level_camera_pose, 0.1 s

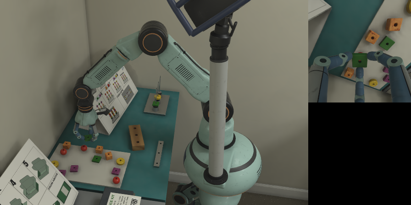R -255 893 989, -1 100 0, -17 -1 -99, 35, tips 0 -26 146, 22 13 146, -21 12 146. Base. Camera 978, 2 58 82, 100 -4 0
R436723497499600500483499401035t500500500i500500500m500500500 B500500500

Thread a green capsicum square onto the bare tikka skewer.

R444719508500600500478500403020t500509497i488493495m509494496
